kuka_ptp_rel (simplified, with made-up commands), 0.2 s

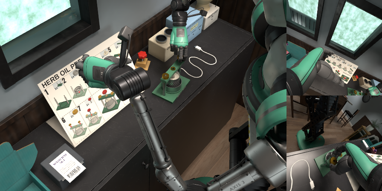R joints -59 125 -4 82 -1 59 35, 314 -437 148, -1 1 -100, -17 99 1, 22, tips 14 28 124, 24 64 125, 6 66 125, -10 43 56, -22 42 51. L joints 47 29 -16 114 62 -82 69, 495 65 544, 1 -84 -55, -100 -5 6, 96, tips 15 12 123, 21 -106 124, 4 -106 125, -13 -107 122, -28 -104 102. Torso joints 443. Base. Camera 275 698 1150, 12 -65 -75, -98 -19 0

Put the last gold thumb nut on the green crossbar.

R: PTP_REL {A1 -0.84, A2 -0.02, A3 0.55, A4 -0.48, A5 0.11, A6 0.01, A7 -0.15}
R: GRIP(7.2)
